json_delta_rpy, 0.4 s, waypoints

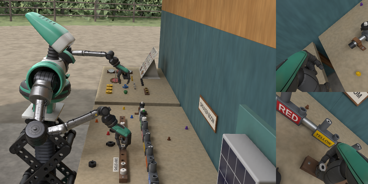R 441 -313 887, 0 1 -100, 100 -3 0, 3, tips 15 33 124, 16 58 125, 7 43 73, -10 40 65, -22 39 59. L 448 447 1030, 1 0 -100, -100 1 -1, 23, tips 15 -20 124, 15 -73 125, 7 -43 74, -10 -40 66, -21 -39 60. Base. Camera 408 -1854 1632, 6 96 -28, 100 -5 4

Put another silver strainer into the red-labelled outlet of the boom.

{"right": {"position": {"x": -0.5, "y": -0.7, "z": 7.6}, "grip": 0.00, "thumb": {"thumb_x": 0.1, "thumb_y": 4.2, "thumb_z": -1.1}, "index": {"index_x": 0.4, "index_y": -4.7, "index_z": -1.0}, "middle": {"middle_x": 0.0, "middle_y": 0.1, "middle_z": -4.7}, "ring": {"ring_x": 0.0, "ring_y": -0.1, "ring_z": -4.3}, "little": {"little_x": 1.5, "little_y": 0.7, "little_z": -4.2}}, "left": {"position": {"x": 0.0, "y": 0.0, "z": 0.1}, "thumb": {"thumb_x": 0.1, "thumb_y": 0.3, "thumb_z": 0.0}, "index": {"index_x": -0.1, "index_y": -0.4, "index_z": 0.0}, "middle": {"middle_x": 0.0, "middle_y": -0.2, "middle_z": -0.6}, "ring": {"ring_x": -0.1, "ring_y": 0.7, "ring_z": -0.5}, "little": {"little_x": -0.6, "little_y": 0.1, "little_z": -0.6}}, "base": {"forward": 0.1, "left": -0.1, "turn_left": 0.0}}
